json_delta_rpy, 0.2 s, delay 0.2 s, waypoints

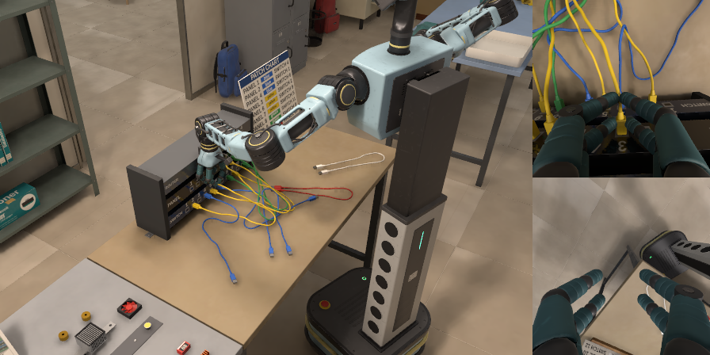R 268 -421 230, 0 0 -100, -81 59 0, 44, tips 19 -30 131, 19 30 131, -19 30 131, -19 -30 131. L 373 491 137, 0 0 -100, -25 97 0, 0, tips 19 5 130, 19 -11 130, -19 -12 130, -19 12 130. Base. Camera -889 1259 1219, 63 -50 -59, -62 -78 0

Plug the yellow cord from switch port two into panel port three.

{"right": {"position": {"x": 0.1, "y": -0.3, "z": -0.1}, "grip": 0.41, "index": {"index_x": 0.0, "index_y": 1.0, "index_z": -0.1}, "ring": {"ring_x": 0.0, "ring_y": 0.2, "ring_z": 0.0}}, "left": {"position": {"x": -39.9, "y": -63.6, "z": 23.5}, "rotation": {"roll": 0.0, "pitch": -0.1, "yaw": 0.0}, "grip": 0.37, "thumb": {"thumb_x": 0.0, "thumb_y": 23.2, "thumb_z": 1.3}, "index": {"index_x": 0.0, "index_y": -18.0, "index_z": 1.5}, "middle": {"middle_x": 0.0, "middle_y": -16.4, "middle_z": 1.0}, "ring": {"ring_x": 0.0, "ring_y": 16.4, "ring_z": 1.1}}, "base": {"forward": -0.2, "left": 0.0, "turn_left": 0.0}}
